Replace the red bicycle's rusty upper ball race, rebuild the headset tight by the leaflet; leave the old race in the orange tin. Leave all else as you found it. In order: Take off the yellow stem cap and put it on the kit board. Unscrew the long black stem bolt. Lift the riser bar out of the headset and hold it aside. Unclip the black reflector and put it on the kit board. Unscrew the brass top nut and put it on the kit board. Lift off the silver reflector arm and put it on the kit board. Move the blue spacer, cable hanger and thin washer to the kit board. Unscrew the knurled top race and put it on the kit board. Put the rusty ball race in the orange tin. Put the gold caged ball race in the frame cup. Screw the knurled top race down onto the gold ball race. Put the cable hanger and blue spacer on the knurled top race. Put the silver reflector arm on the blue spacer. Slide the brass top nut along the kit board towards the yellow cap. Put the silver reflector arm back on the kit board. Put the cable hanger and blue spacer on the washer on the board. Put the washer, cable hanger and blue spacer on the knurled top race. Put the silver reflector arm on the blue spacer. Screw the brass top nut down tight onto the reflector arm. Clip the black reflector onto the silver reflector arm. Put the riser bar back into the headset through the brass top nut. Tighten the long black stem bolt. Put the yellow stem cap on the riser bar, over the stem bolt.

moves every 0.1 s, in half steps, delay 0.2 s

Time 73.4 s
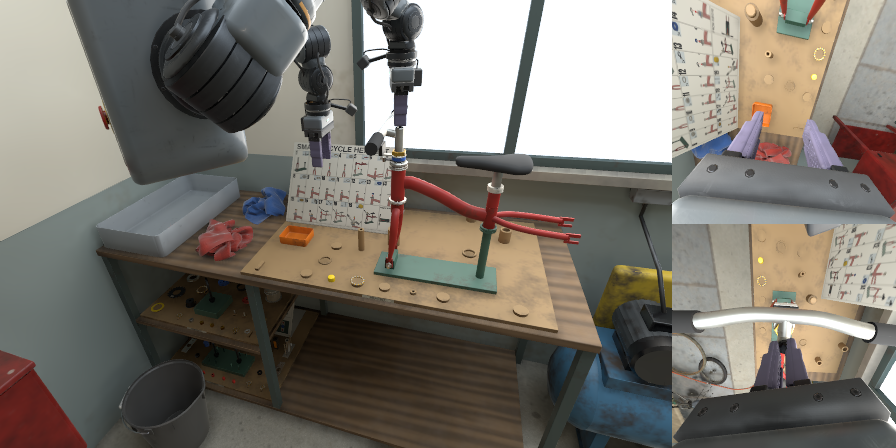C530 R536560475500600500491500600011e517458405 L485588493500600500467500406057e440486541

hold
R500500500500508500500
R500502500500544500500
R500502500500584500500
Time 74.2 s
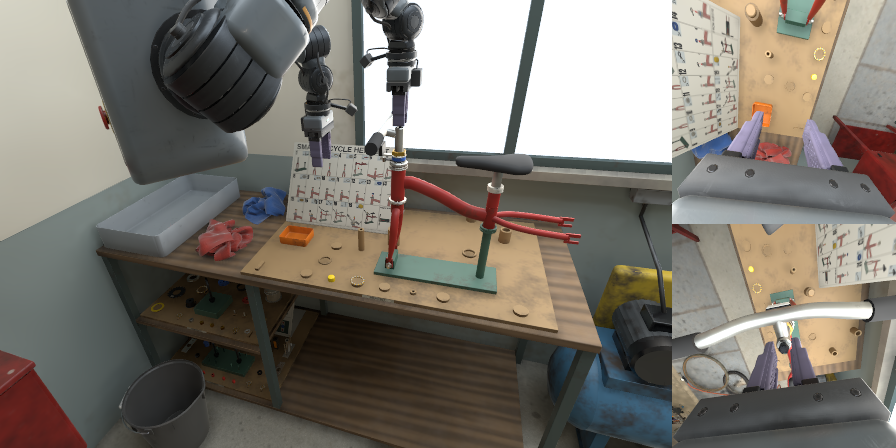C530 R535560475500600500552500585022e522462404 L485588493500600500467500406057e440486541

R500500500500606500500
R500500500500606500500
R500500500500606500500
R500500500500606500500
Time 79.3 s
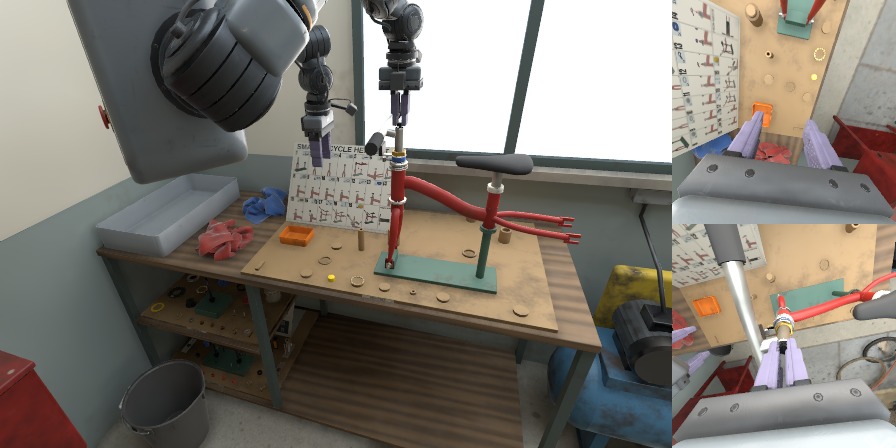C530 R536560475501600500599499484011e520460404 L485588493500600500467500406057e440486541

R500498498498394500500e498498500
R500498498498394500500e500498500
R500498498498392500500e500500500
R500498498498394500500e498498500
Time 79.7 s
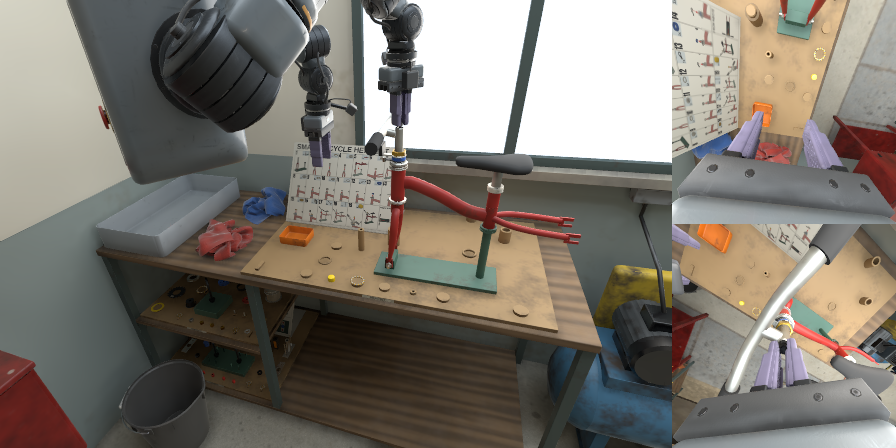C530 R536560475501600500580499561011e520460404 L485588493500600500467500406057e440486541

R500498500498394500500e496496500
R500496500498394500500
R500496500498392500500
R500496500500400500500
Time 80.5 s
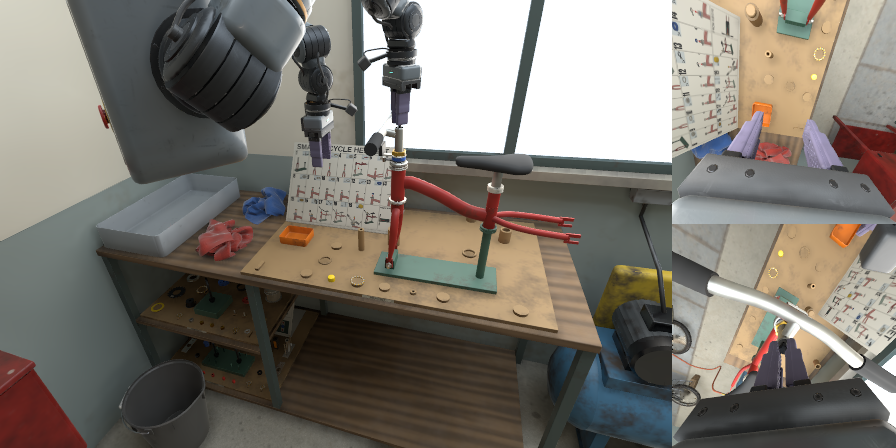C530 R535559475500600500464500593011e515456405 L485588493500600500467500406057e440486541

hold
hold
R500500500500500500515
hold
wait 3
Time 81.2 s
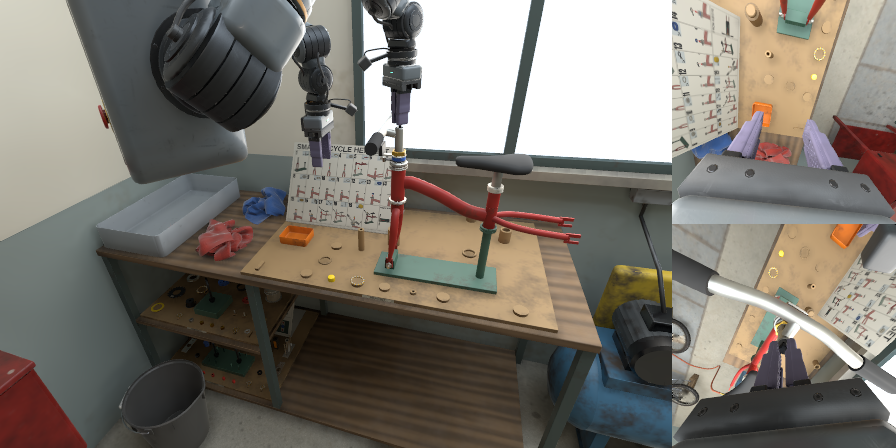C530 R536559475500600500464500593012e515456405 L485588493500600500467500406057e440486541

hold
R500500500500512500500
R500500500500532500500
R500500500500554500505
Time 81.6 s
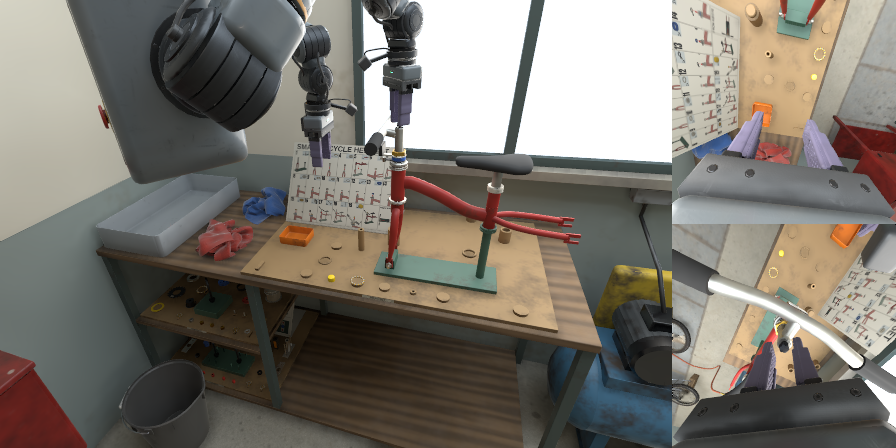C530 R536559475500600500467500594026e515456405 L485588493500600500467500406057e440486541

R500498500500576500500
R498498500500590500510
R498500500500594500500
R500500500500594500515
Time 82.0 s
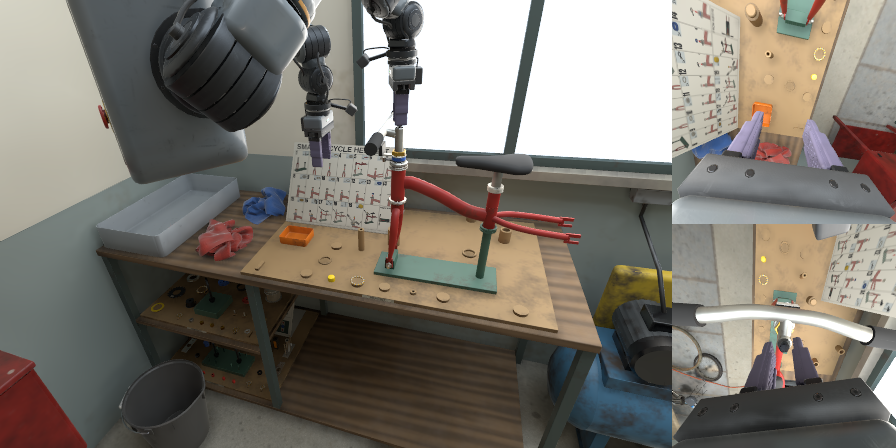C530 R535559475500600500520500598026e520459404 L485588493500600500467500406057e440486541

R498500502500596500500
R498500502500596500508
R496500502500596500500
R492498502500596500517
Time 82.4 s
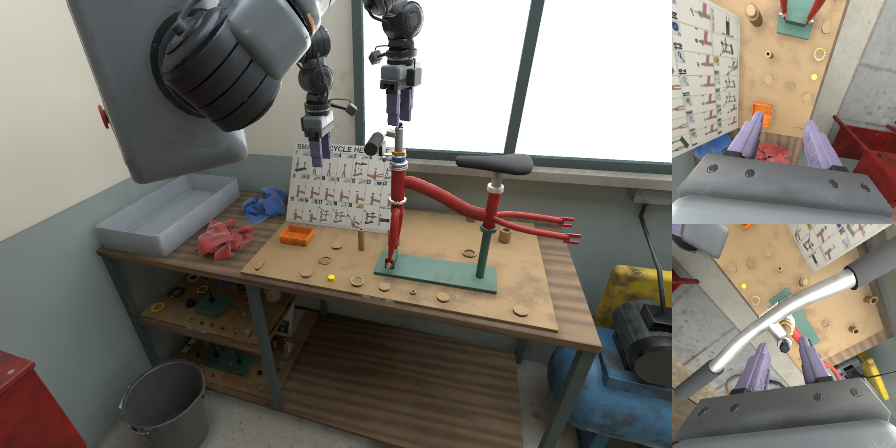C530 R535559475500600500580500560049e525464403 L485588493500600500467500406057e440486541

R486498503500596500500
R484504505500590500517
R484514507500580500500
R488526505500558500500
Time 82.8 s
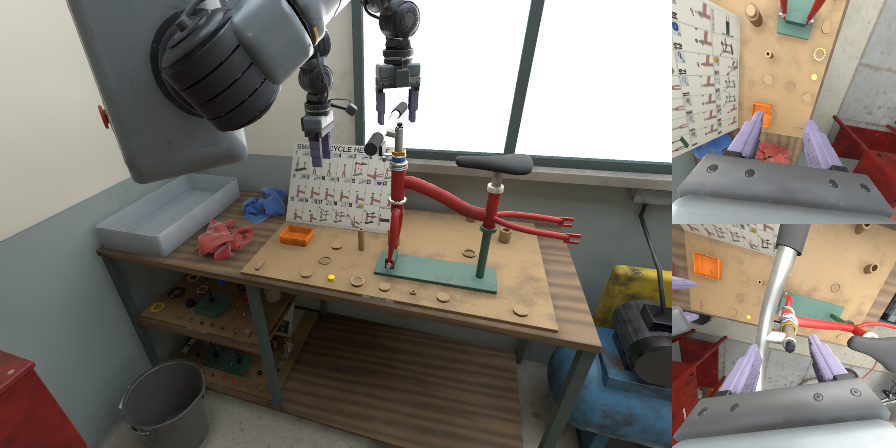C530 R533559476500600500600500493080e528469403 L485588493500600500467500406057e440486541

R494540502500526500500
R498542500500506500500
R500534500
R500520500500500498460
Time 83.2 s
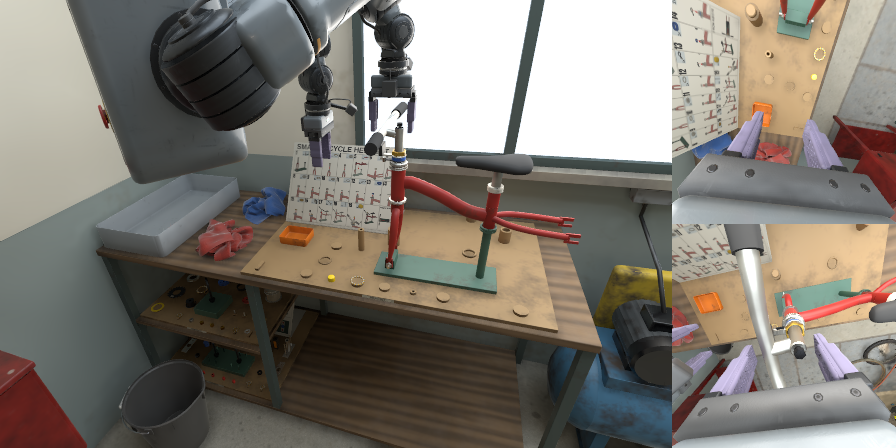C530 R531567477500600500594500466080e531475405 L485588493500600500467500406057e440486541

R500508500500500498460
R500502500500498500460
hold
R500500500500500500460
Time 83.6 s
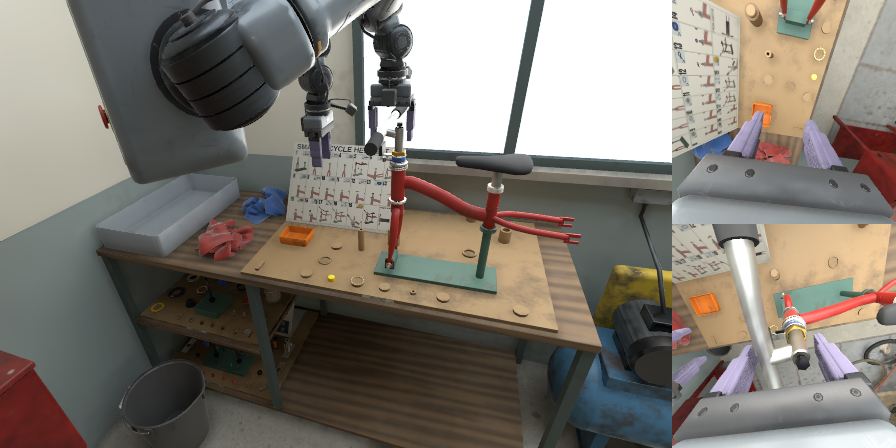C530 R531569477500600500594499467070e531477406 L485588493500600500467500406057e440486541

R500500500500500500490
R500500500500500500490
R502500500500500500490
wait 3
R500500500
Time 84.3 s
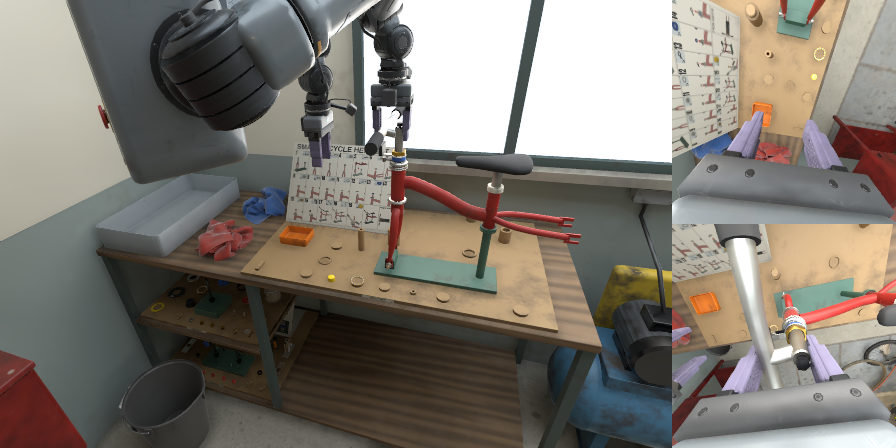C530 R531569477500600500594500467061e531477406 L485588493500600500467500406057e440486541

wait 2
R500498500
R502494500
R502490500
R502486500
R500486500
R500486500
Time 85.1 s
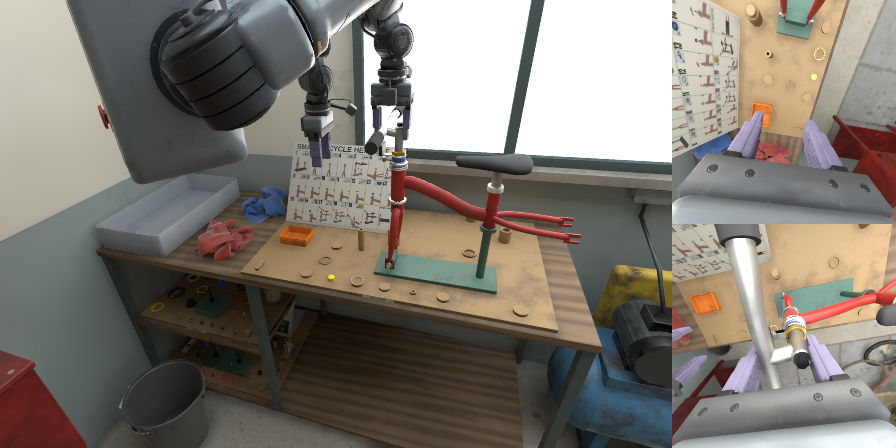C530 R531568477500600500594500467061e531476405 L485588493500600500467500406057e440486541

hold
hold
R500496500
hold
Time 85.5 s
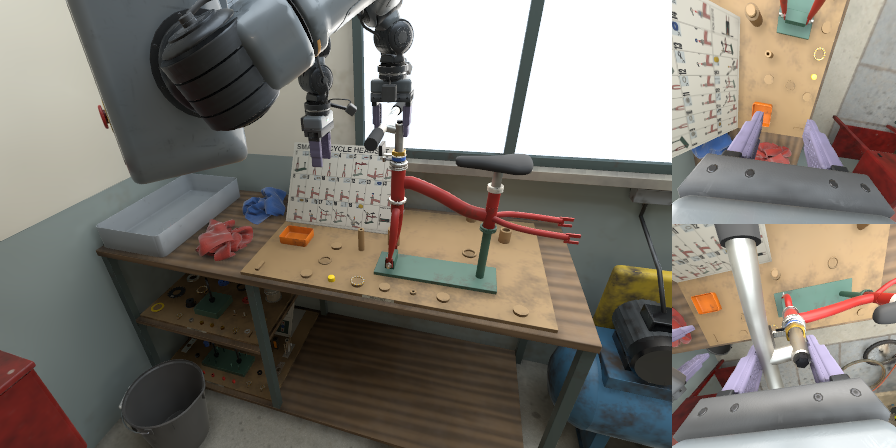C530 R531567477500600500594500467061e531475405 L485588493500600500467500406057e440486541

hold
R500478500e492482496
R500458500
R500446500
R500442500
R502438500
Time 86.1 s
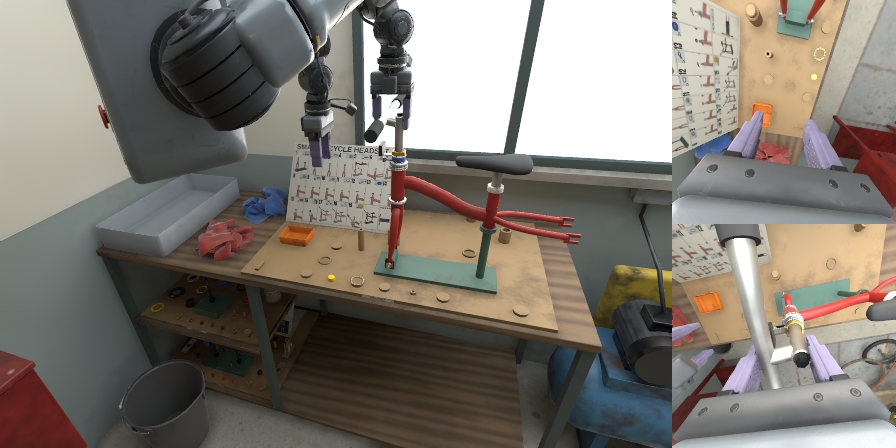C530 R531560477500600500594500467061e529471404 L485588493500600500467500406057e440486541

R504438498e476460489
R513434483e475450475
R526432465e486452459
R543454444e509468442
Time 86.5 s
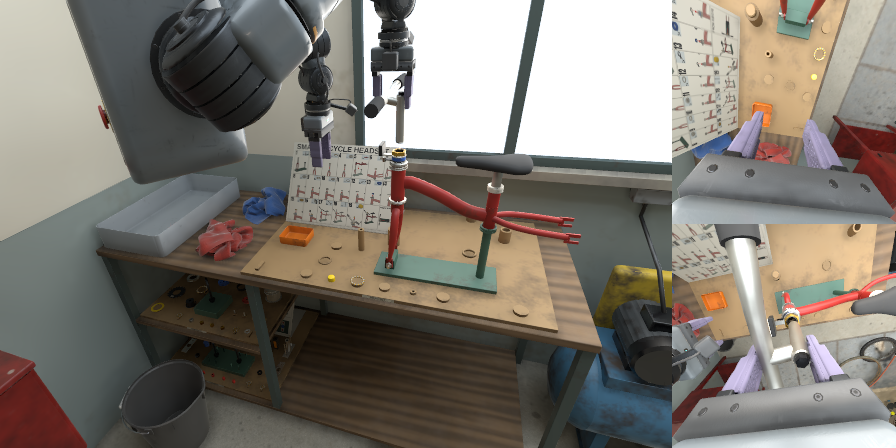C530 R532546475500600500594499467061e525462401 L485588493500600500467500406057e440486541

R553480426e525484429
R558494418e529492425
R560496419e523494427
R560496419e519496429
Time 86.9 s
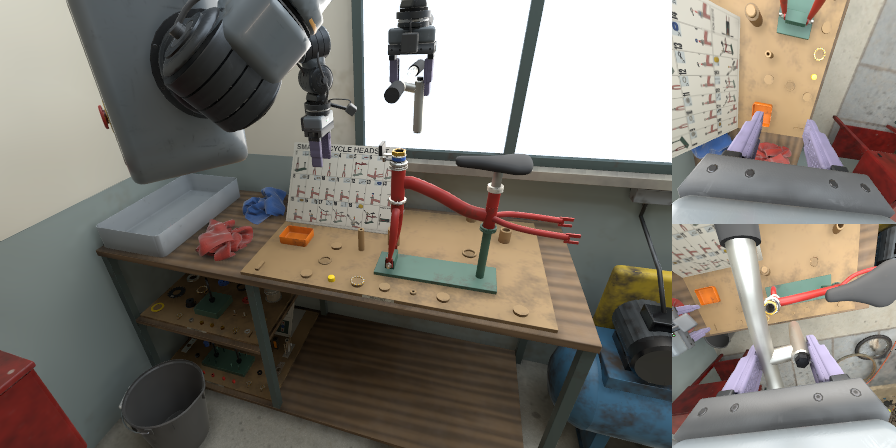C530 R542540460500600500595500467061e529458386 L485588493500600500467500406057e440486541

R560496419e515498431 L502496500
R560496419e513500435 L514480495
R560498419e509502436 L526462491
R558496422e505500442 L541442488
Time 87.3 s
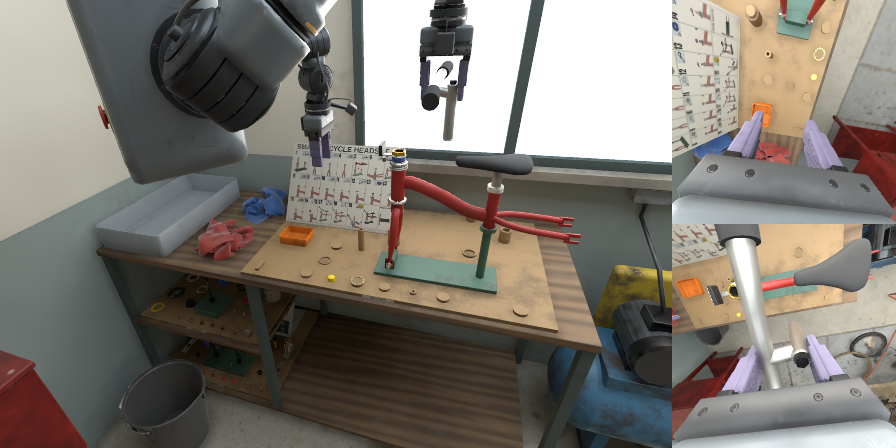C530 R555541442500600500595500467061e532458371 L486586492500600500467500406057e440485540

R551496430e504502448 L553428484
R540496446e502502462 L565428479
R530496461e499500474 L575436475
R515496479e499500488 L583452470
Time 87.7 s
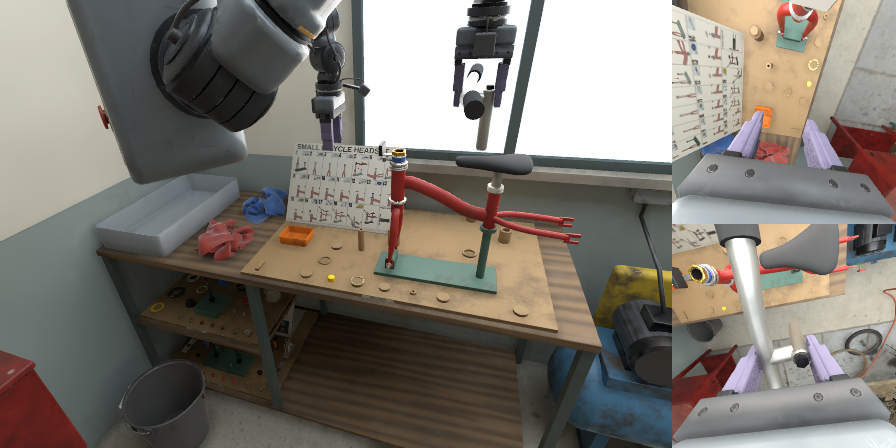C530 R566540427500600500594500467061e534458360 L497572489500600500467500406057e445477534

R504496494e500498496 L592470468
Re500498500 L594486468
L587496472
L561512481
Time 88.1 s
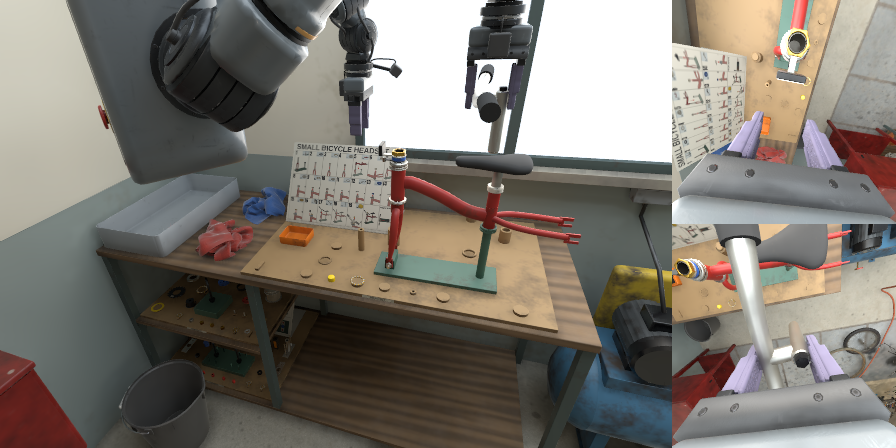C530 R568540424501600500594499467061e534458358 L517565482500600500467500406057e458474522

L533524489
L512520497
hold
hold
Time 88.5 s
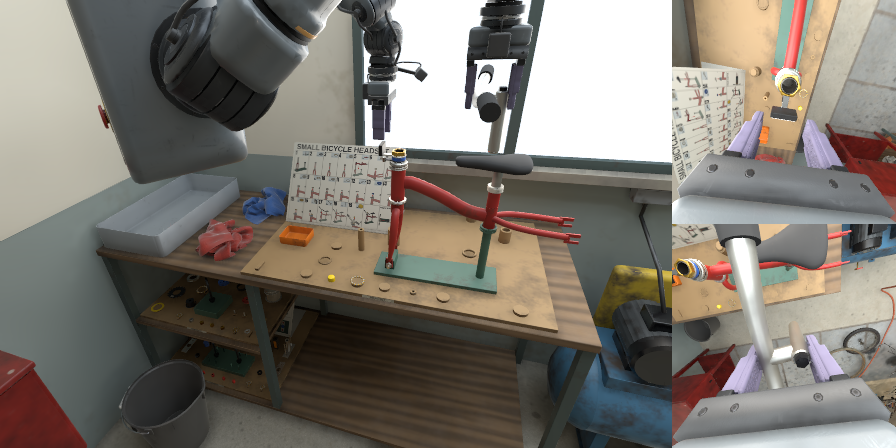C530 R568540424500600500594500467061e534458358 L525568479499600500467500406057e465476516

hold
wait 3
L500518500
L500534500
L498536500
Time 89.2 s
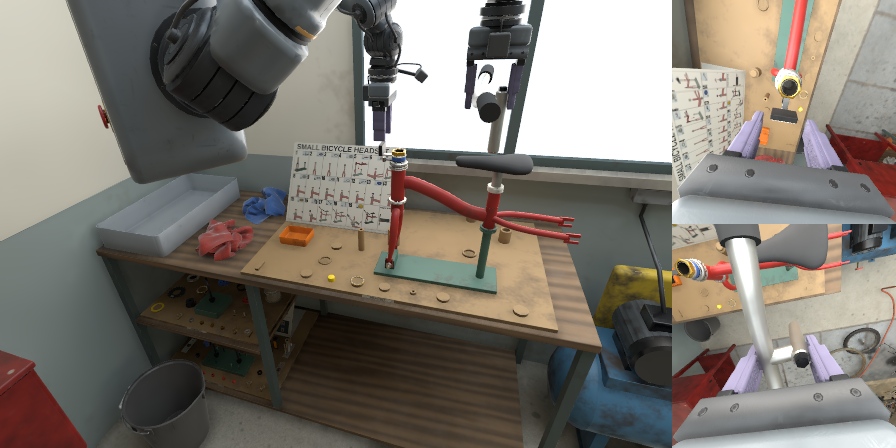C530 R568540424500600500594500467061e534458358 L525568479500600500467500406057e465477516

L500526500
L500520500
L500516500
L500510500
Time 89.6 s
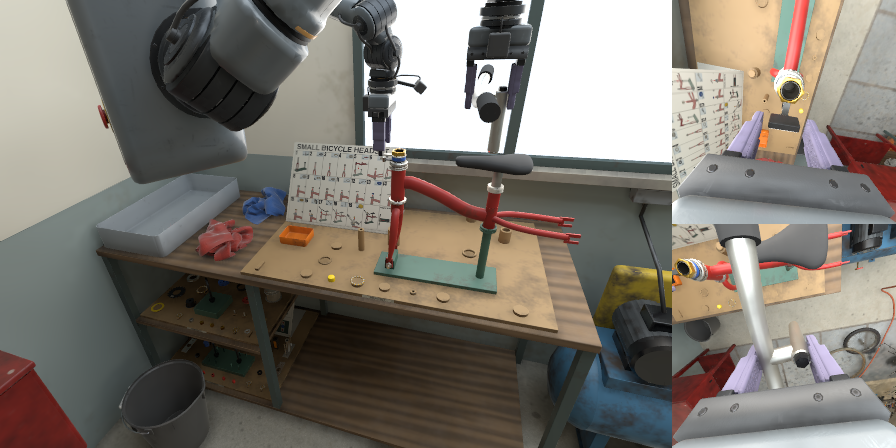C530 R568540424500600500594500467061e534458358 L525575479500600500467500406057e467481517

hold
hold
L502500500500500500460
L502500500500500500460
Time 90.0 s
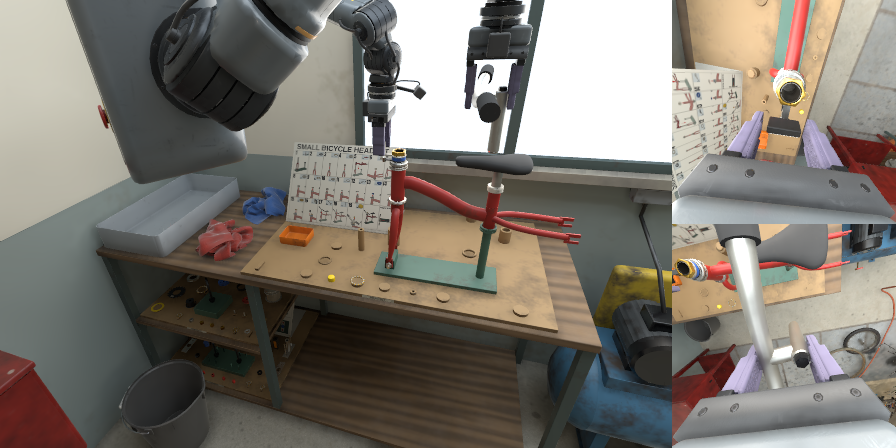C530 R568540424500600500594500467061e534458358 L525577479500600500467500406057e467482517

L500500500500500500460
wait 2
L502498500500500500460
L502498500500500500490
L502498500500500500490
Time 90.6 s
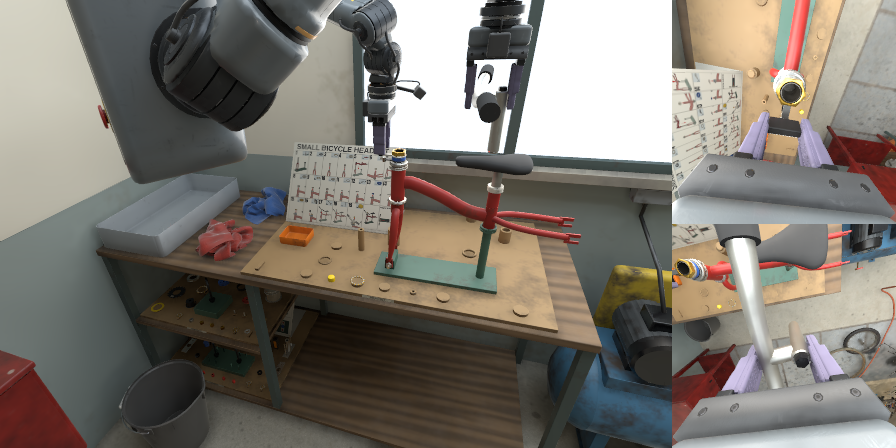C530 R568540424500600500594500467061e534458358 L525577479500600500467500406041e467482517

L502498500500500500490
hold
L500502500
hold
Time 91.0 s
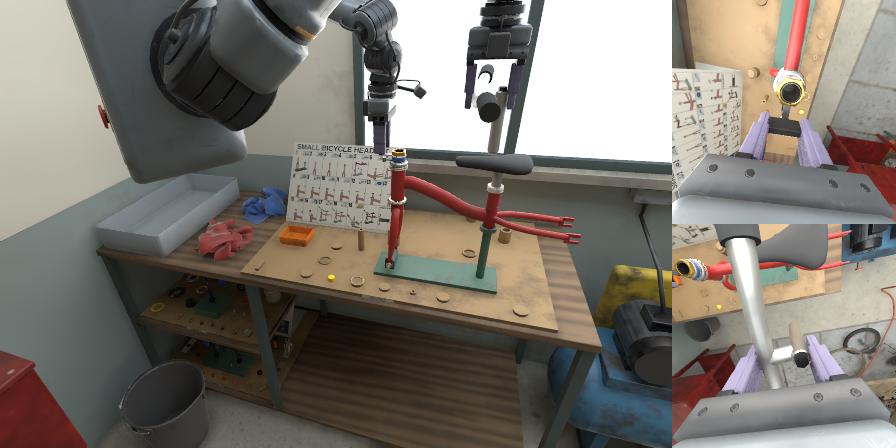C530 R568540424500600500594500467061e534458358 L525577479500600500467500406041e467482517

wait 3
L500492500500510500500
L500482500500520500500
L502476500500524500500
L502476500500526500500
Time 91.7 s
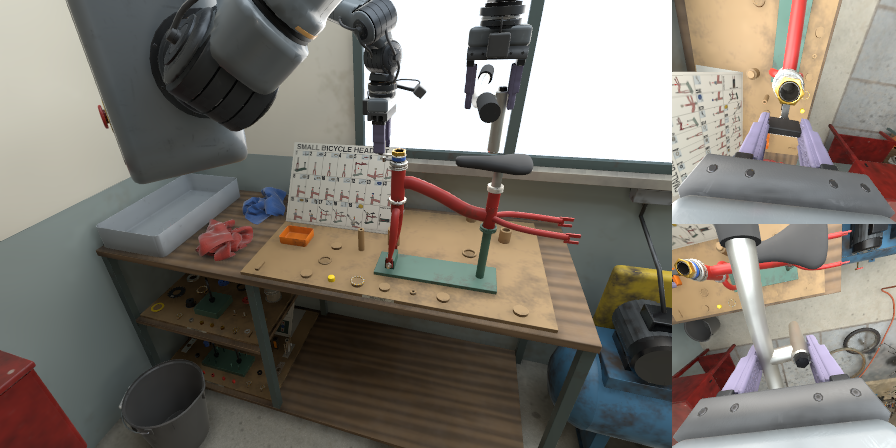C530 R568540424500600500594500467061e534458358 L525575479500600500460500408041e466480516

L500470502500534500500
L496466508500548500500
L483476527500566500500e470464509
L470490549500582500500e457466522
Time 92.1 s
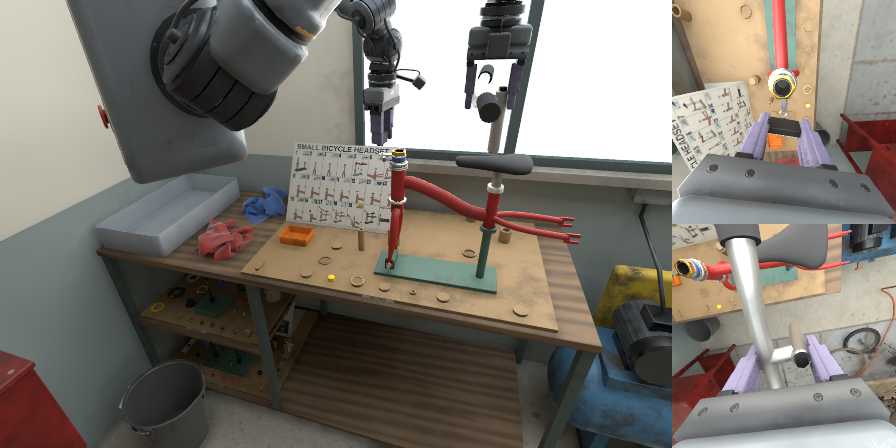C530 R568540424500600500594500467061e534458358 L525569480500600500437500423041e464475516

L459506564500592500500e450476534
L455522570500594500500e452486538
L457546566500586502500
L463568556500576502500e478534543
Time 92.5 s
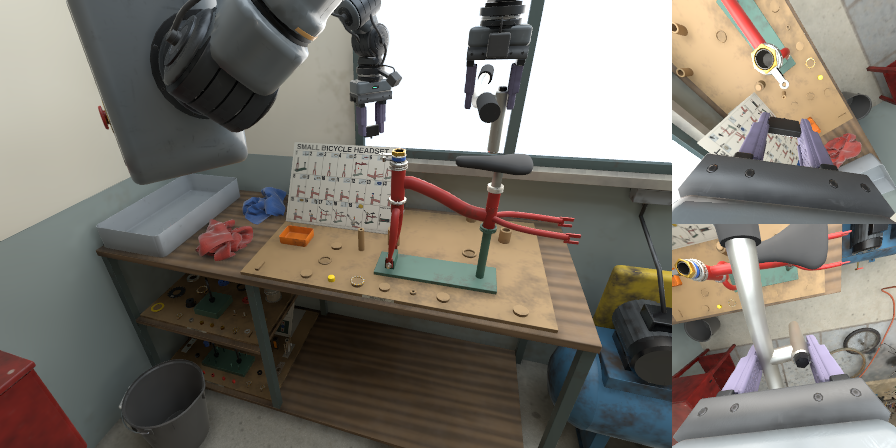C530 R568540424500600500594500467061e534458358 L517570493500600500402500479041e454469522

L478588535500554500500e498554536
L489598518500530500500
L498604506500516500500
L500604500500510498500
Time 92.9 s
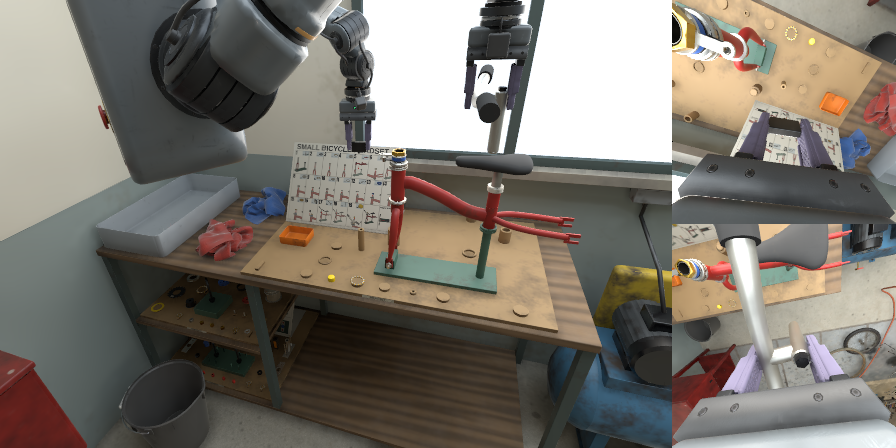C530 R568540424500600500594500467061e534458358 L511588501499600500402499520041e454479529

L502604500500510498500
L500604500500510500500
L502604500500508498500
L502604500500508498500
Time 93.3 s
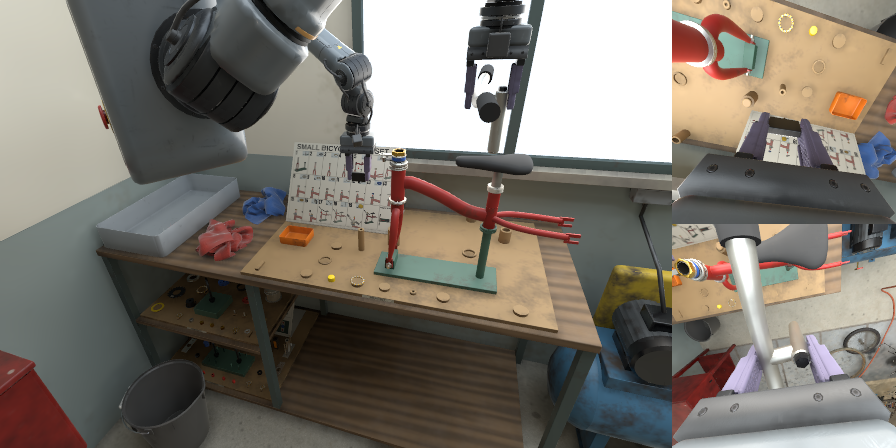C530 R568540424500600500594499467061e534458358 L511611501499600500404499528041e461494528

L500600500
L500592498500504500500
L502572500
L500550500
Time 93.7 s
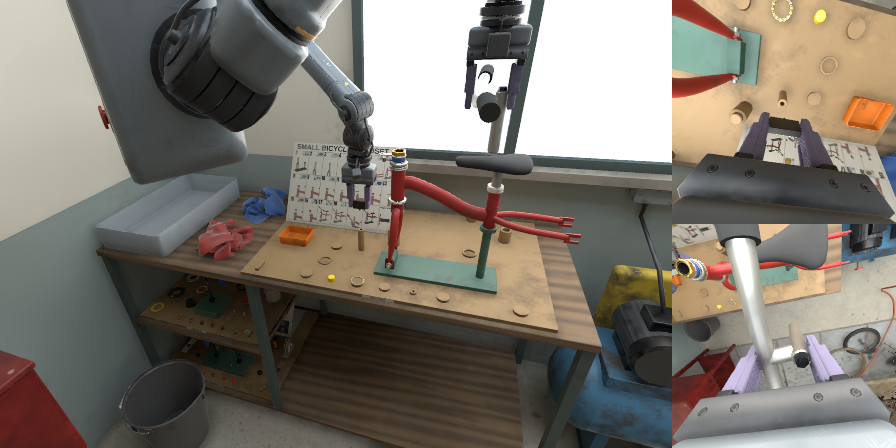C530 R568540424500600500594499467061e534458358 L511633501499600500405499532041e466509525

L500526500
hold
hold
hold
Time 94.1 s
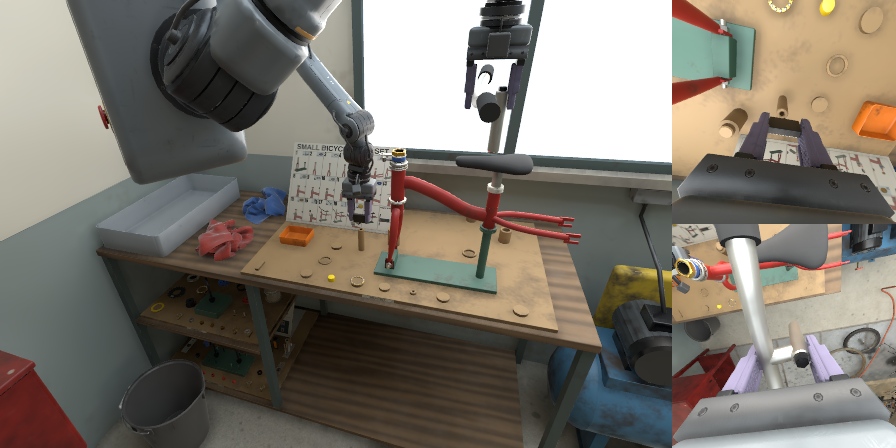C530 R568540424500600500594500467061e534458358 L511641501500600500405500533041e467515524

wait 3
L504510502
L506520502
L504522500
L502520500
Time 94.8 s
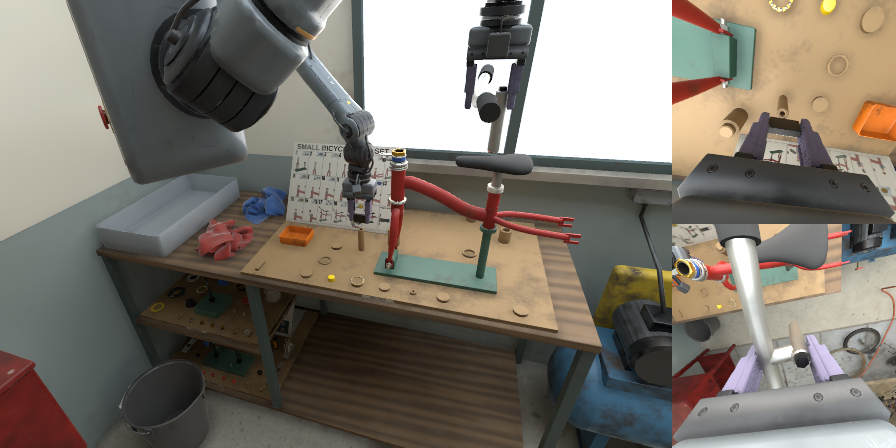C530 R568540424500600500594500467061e534458358 L511642501499600500405500533041e468516523

L502518500
L502514500500500498517
L500508500
hold
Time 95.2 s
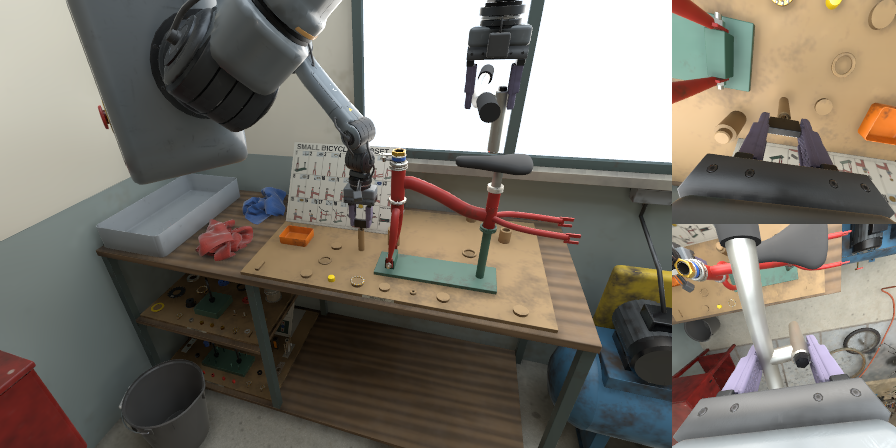C530 R568540424500600500594500467061e534458358 L512646501500600500405500533041e468519522

hold
hold
hold
hold
hold
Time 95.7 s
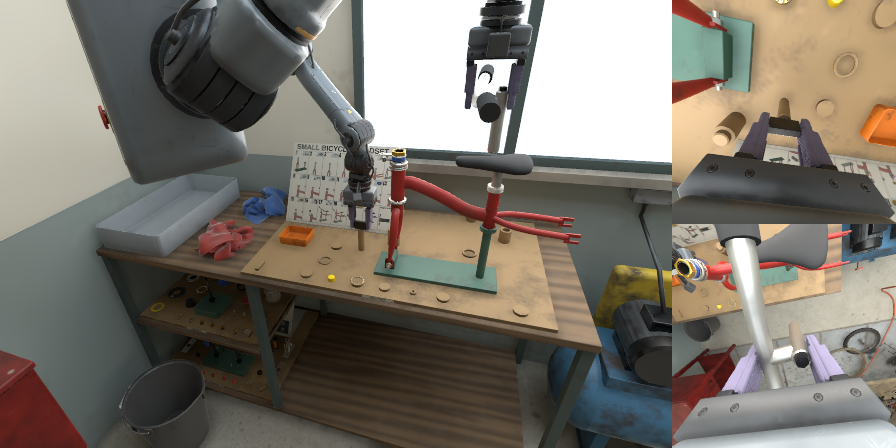C530 R568540424500600500594500467061e534458358 L512647501500600500405500533041e468519522

hold
hold
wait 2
L502478500
L502452500
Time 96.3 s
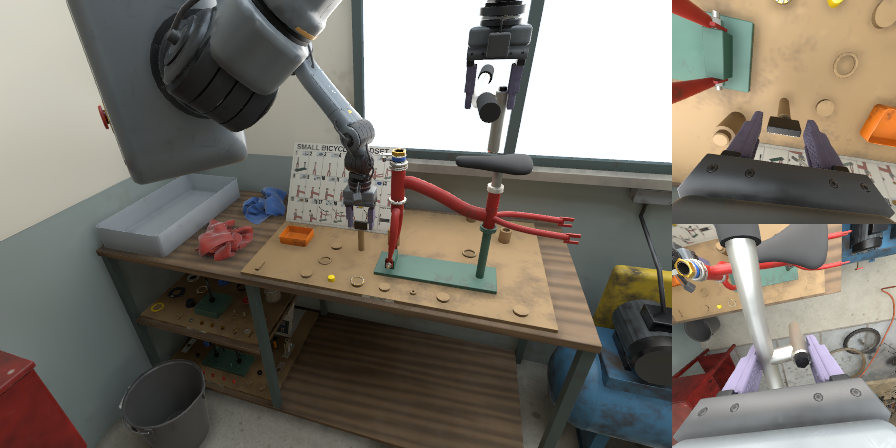C530 R568540424500600500594500467061e534458358 L512647501500600500405500533058e468519522

L502428500
L500412498500500500497
L502402496e485424511
L502400496e484422507
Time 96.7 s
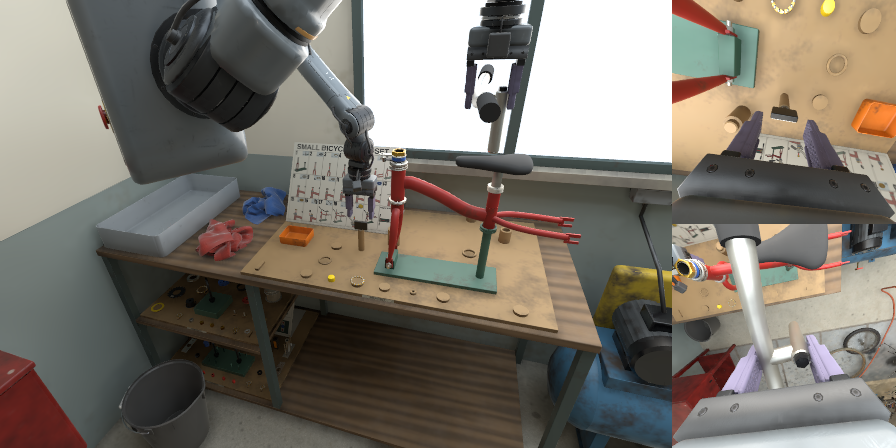C530 R568540424500600500594500467061e534458358 L512632501501600500406501533058e466508526

L502400494500500502495
L500400494
L500398496
L502400496500500502497
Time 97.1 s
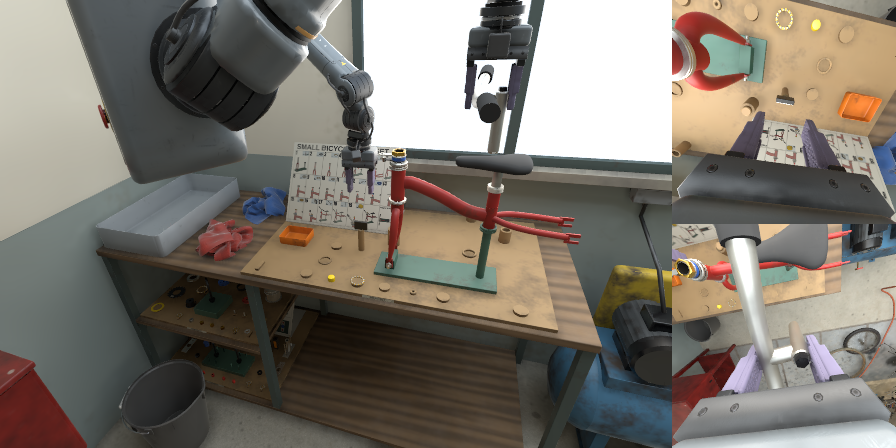C530 R568540424500600500594500467061e534458358 L512610500501600500405500533053e461492527

L502400494
L502400492
L506400490500500500500
L513404487500500500497
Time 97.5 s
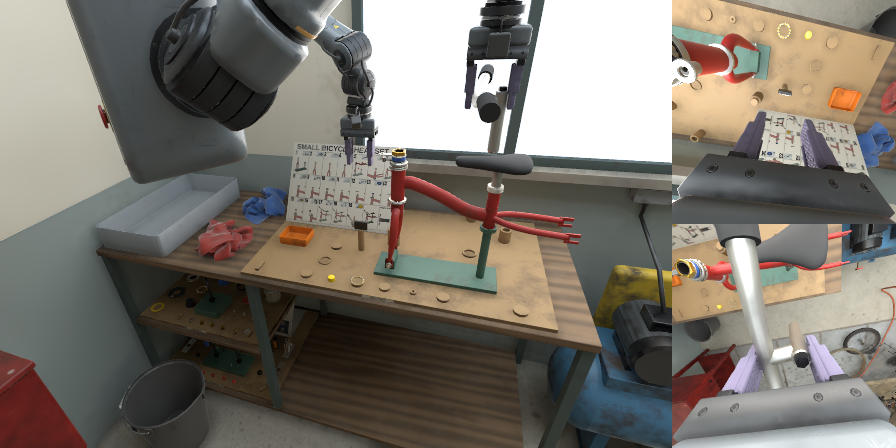C530 R568540424500600500594500467061e534458358 L512588499500600500405500533050e455478527

L529418469
L548438452
L563464437e549484436
L571488431500500500497
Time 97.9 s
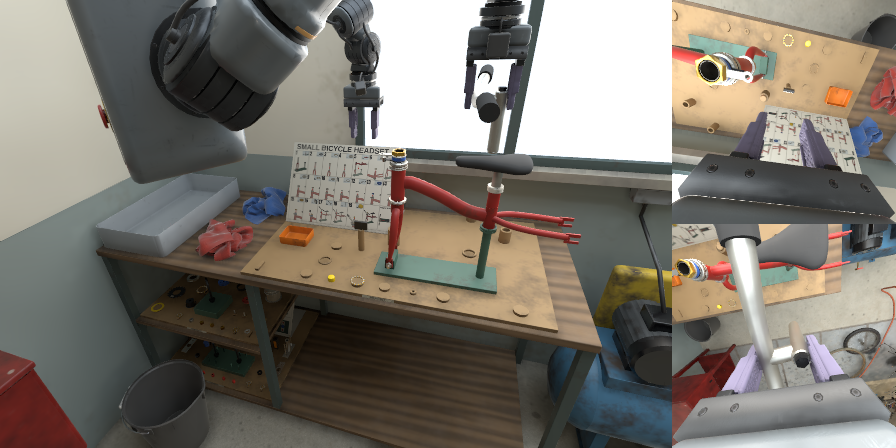C530 R568540424500600500594499467061e534458358 L518570492500600500405500533047e455469521

L571500433
L565506439
L544518460
L521530481
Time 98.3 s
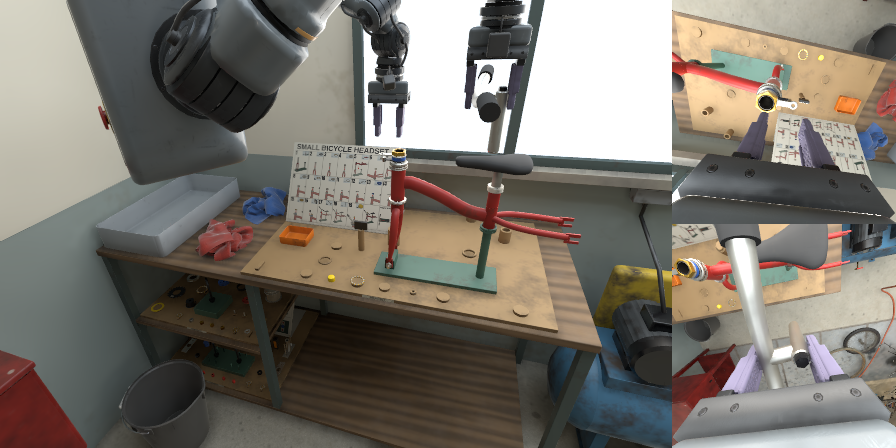C530 R568540424500600500594499467061e534458358 L533568478500600500405500533044e468471506

L506522494
L502508498
hold
hold
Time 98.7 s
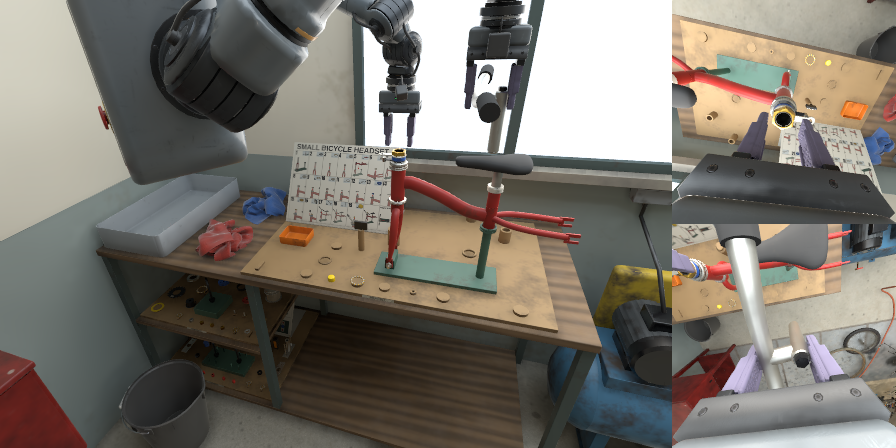C530 R568540424500600500594500467061e534458358 L536573475500600500405500533044e471474504

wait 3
L500512502500502500500
L500524504500504500500
L502526502
L502520500500502500460
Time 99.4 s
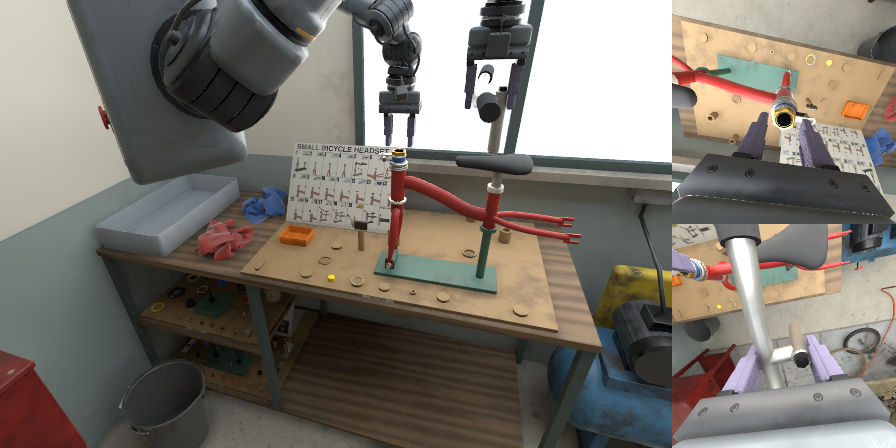C530 R568540424500600500594500467061e534458358 L535575475500600500406500534044e472475504

L500512500500500500460
L500504500500500500460
L500500500500500500460
L500498502500500500468
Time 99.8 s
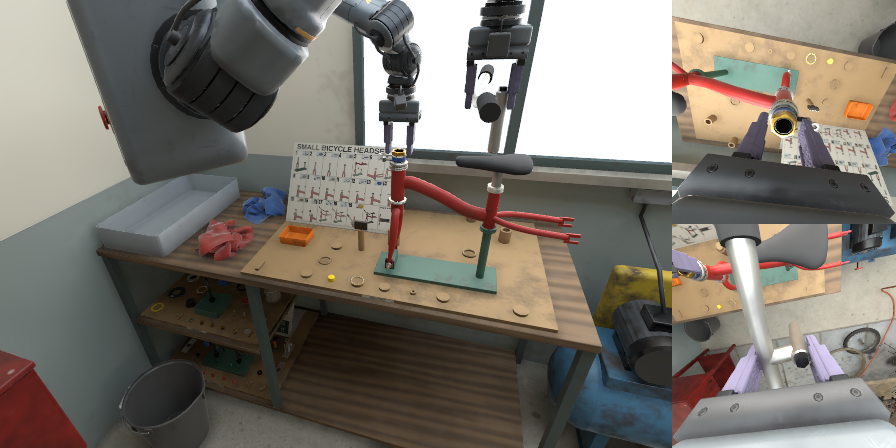C530 R568540424500600500594500467061e533458358 L536578475500600500406500535035e473477504

hold
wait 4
L500498502500484500500
L500498502500464500500
L500498502500434500500
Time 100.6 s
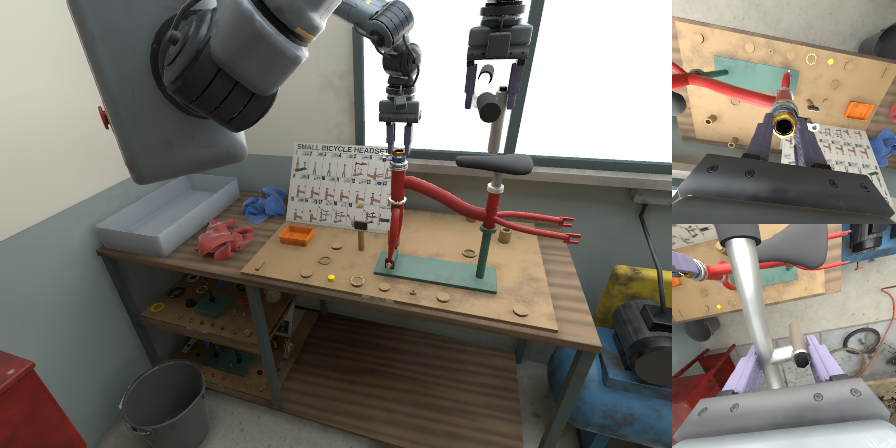C530 R568540424500600500594500467061e533458358 L536578475500600500406500533031e473477504

L500498502500408500500
L500498502500398500500
L502498502500396500500
L502498502500396500500
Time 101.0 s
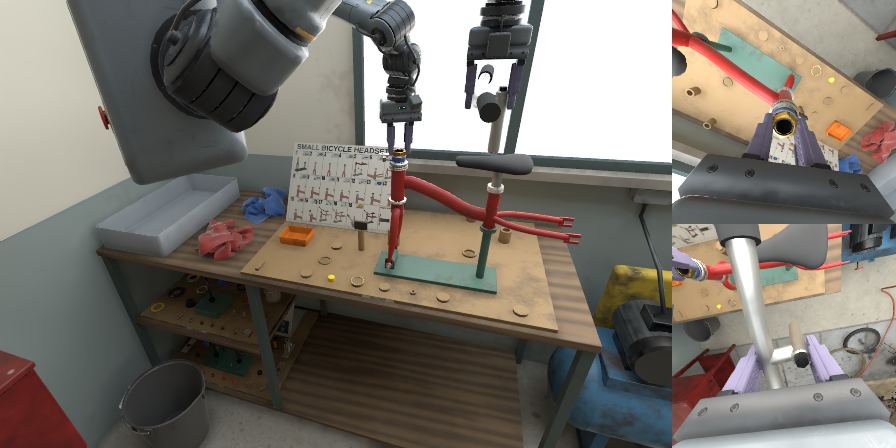C530 R568540424500600500594500467061e533458358 L536578475500600500402500480031e473482507

L502498502500396500500e502516508
L502498502500396500500e500502502
L502498502500396500500e500498500
L502498502500396500500e500502502
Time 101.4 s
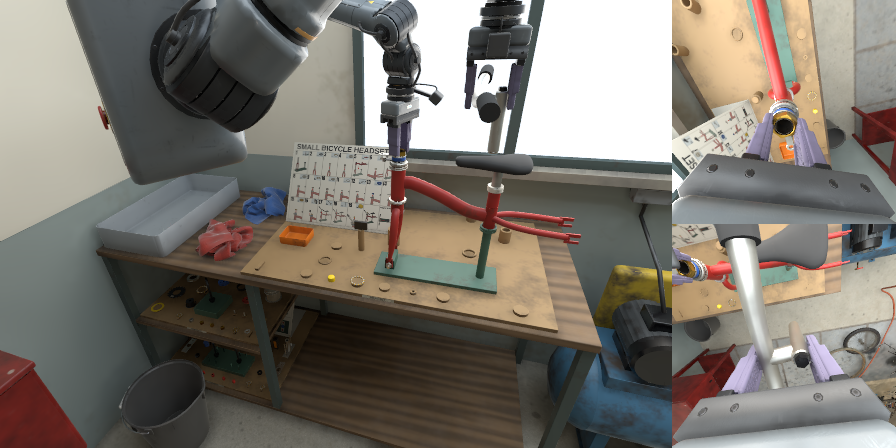C530 R568540424500600500594500467061e534458358 L536578475500600500445500416031e474486509

L502498502500396500500e500500500
L502498502500396500500e500500500
L502498502500396500500e500498498
L502498502500396500500e498500502
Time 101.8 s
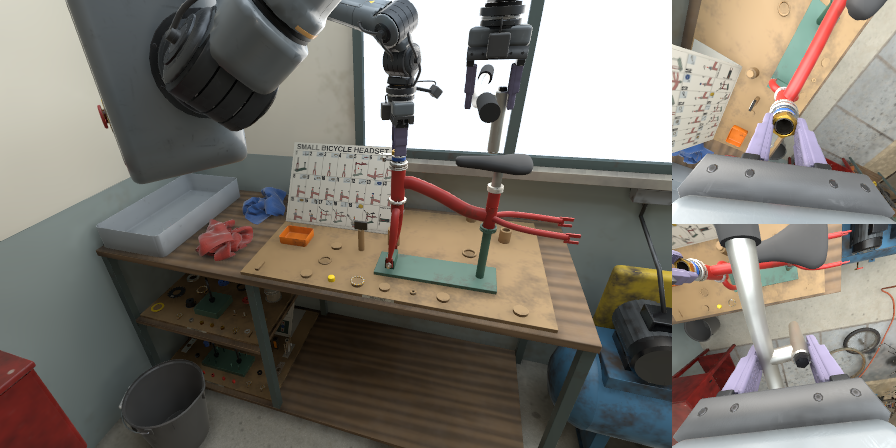C530 R568541424500600500594500467061e534458358 L536578475500600500521500402031e474486509

L502498502500398500500e498496500
L502498502500398500500e500498500
L502498502500396500500e500498500
L502498502500396500500e500500500
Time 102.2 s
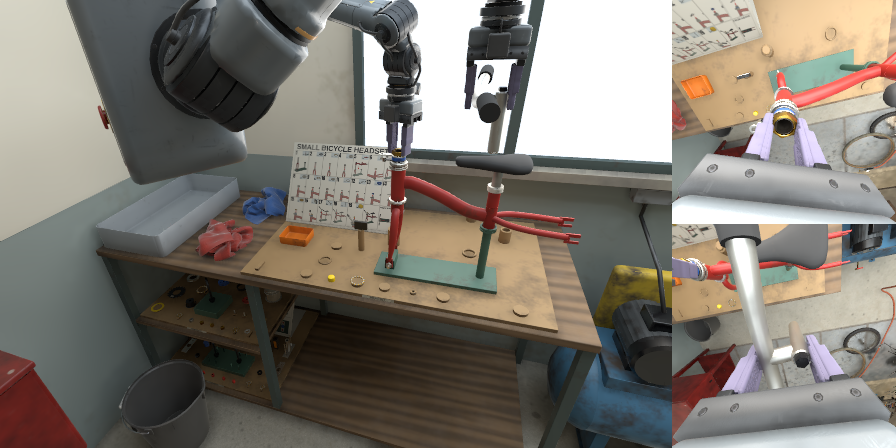C530 R568540424500600500594500467061e534458358 L536578475500600500584500446031e474486509

L502498502500396500500e498498500
L500498502500396500500e498496500
L500498502500396500500e500500500
L500498502500398500500e500500500
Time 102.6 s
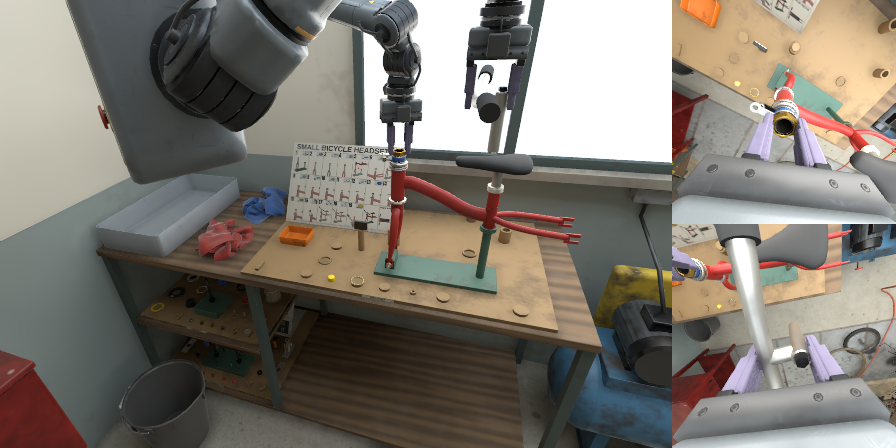C530 R568541424500600500594500467061e534458358 L536578475500600500598500521031e474486509

L500498502500398500500e500500500
L500498502500396500500e500494498
L500498502500396500500
L500498502500396500500e500500500
